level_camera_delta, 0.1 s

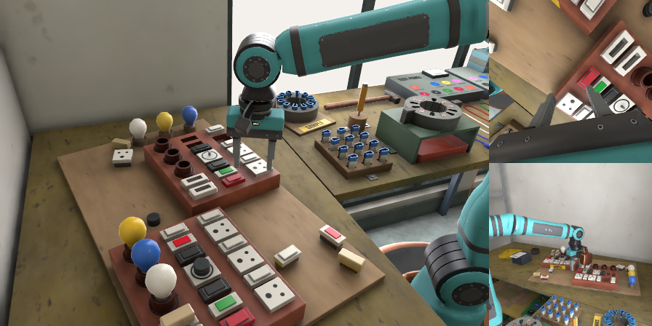R 32 467 694, 0 100 0, -100 0 8, 58. Base. Camera 568, 2 56 83, 100 -3 0

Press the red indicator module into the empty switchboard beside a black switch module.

R551504450500530500500 B500500500
